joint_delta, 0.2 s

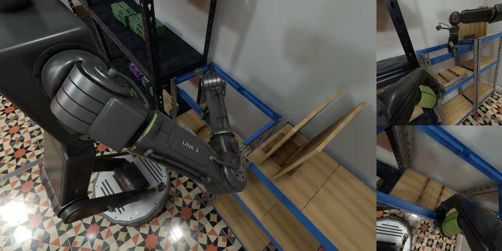R joints 37 46 -54 113 44 -90 69, 400 -198 229, -37 14 -92, 88 -25 -40, 4, tips 15 36 123, 24 55 125, 6 54 124, -11 43 56, -22 42 51. L joints -44 39 -26 135 9 -16 28, 194 62 224, 12 -57 -81, -89 30 -34, 0, tips 14 -42 123, 22 -51 126, 4 -49 125, -12 -51 122, -28 -53 110. Torso joints 464. Base. Camera 20 -465 828, 41 39 -83, 75 -66 5

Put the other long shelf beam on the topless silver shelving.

R522502518527539446516497t501508497i498494498m500497498r500499500l500500500 Lt500498499i500502500m500501500r500499500 B500500500
